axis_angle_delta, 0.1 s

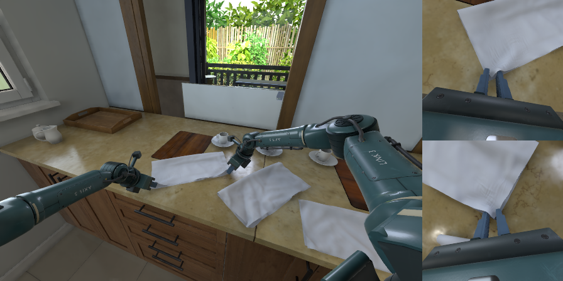R 595 -365 25, 35 19 -92, 47 -88 -1, 16. L 658 -16 26, 40 -43 -81, -72 -69 1, 16. Head -25 31. Camera 111 -38 533, 78 -36 -52, -42 -91 0

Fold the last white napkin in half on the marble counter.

right position: 0.0 -0.1 0.0; gripper: 2.3
left rotation: -0.29 -0.33 -0.90 0.1; gripper: 2.3
